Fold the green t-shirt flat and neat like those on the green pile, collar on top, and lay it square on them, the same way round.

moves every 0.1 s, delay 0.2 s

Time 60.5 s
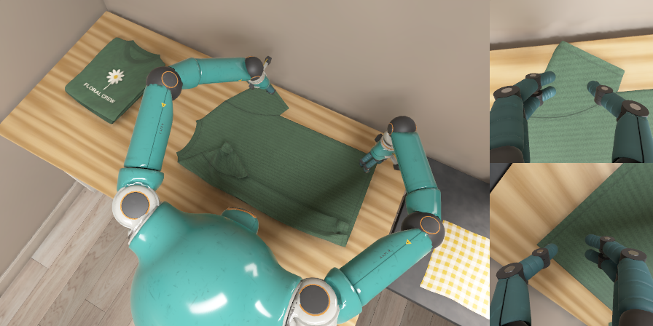C567 R614767363500600496412498452037t500473646i512526647m488527647e607701292 L520766442520590538581507441043t500530646i512471647m488471647e450685384

R506508509501483500500m500499500 L508508512505503498500
R506509508501484500500 L507507512505503498500
R505509508501485500500 L507509511505502499500
R505509507501486501500t500501500i500499500 L506509509504501498500
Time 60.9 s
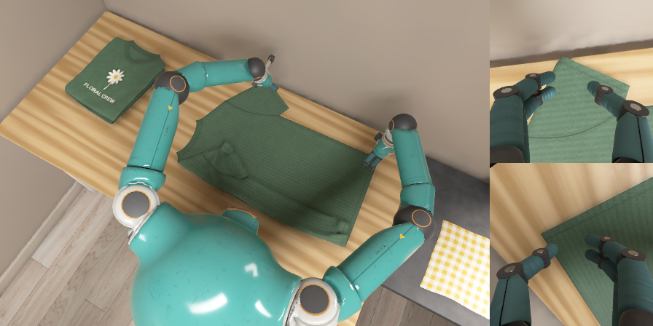C567 R617771367500600498428499431036t500473646i512526647m488526647e604704296 L524769448523587543578510439044t500531646i512470647m488470647e453690384

R504508505501488501500 L505510507504502498500
R503508504501489500500 L504509506504502499500m500499500
R502507503501490500500 L504509505503501499500
R502506502501491500500 L503508504503501499500
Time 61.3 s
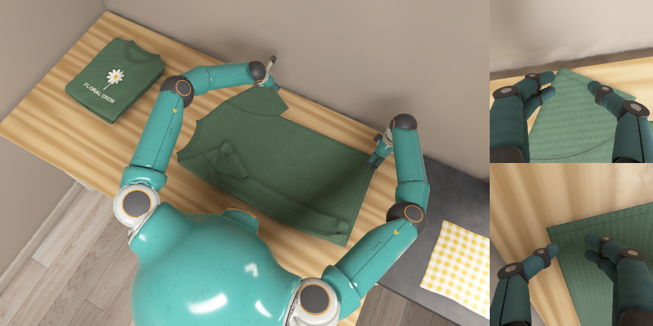C567 R619774370500600499443499418034t500474646i512525647m488526647e602707298 L527773451527584548577512437044t500531646i512470647m488470647e456694383

R502504501 L501505502
hold
hold
hold
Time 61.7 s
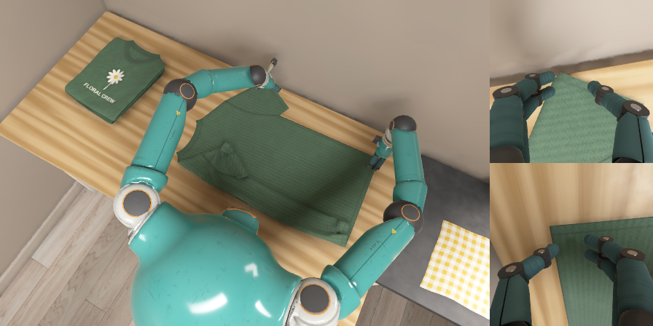C567 R620776371500600500451500413034t500474646i512525647m488526646e601708299 L528776453528582550576513437045t500531646i512470647m488470647e457696383

R500503501 L500503500
R500505501 L500506500
R500508501 L499509500
R501509501 L499509501
R501510502 L499510501
